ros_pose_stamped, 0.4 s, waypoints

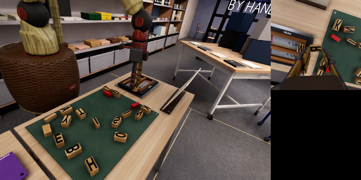R 588 3 82, 1 -1 -100, 4 -100 1, 41. Base. Camera 745 -567 411, -21 82 -53, 94 32 12
pose: {position: {x: 0.5881, y: 0.0031, z: 0.0822}, orientation: {x: 1.000, y: 0.019, z: 0.003, w: 0.003}}
gripper: {position: 0.0410}
base: {forward: 0.0000, left: 0.0000, turn_left: 0.000}

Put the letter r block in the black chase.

pose: {position: {x: 0.5912, y: 0.0362, z: 0.0821}, orientation: {x: 0.962, y: -0.274, z: 0.003, w: -0.001}}
gripper: {position: 0.0374}
